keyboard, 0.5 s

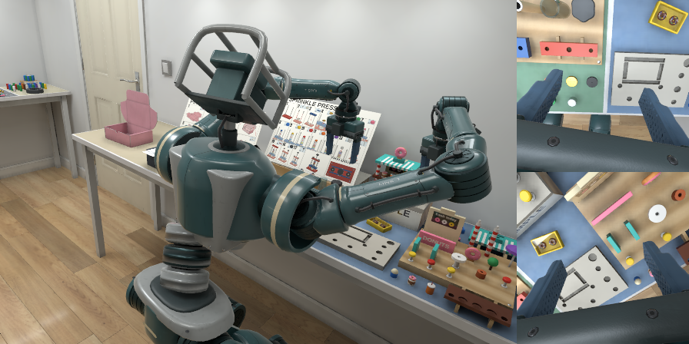R 527 362 877, 13 99 6, 45 0 -89, 84. L 291 361 1045, 5 100 5, 65 0 -76, 84. Base. Camera 600, 3 39 92, 100 -7 0

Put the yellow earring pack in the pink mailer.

B 6 -49 -0.3
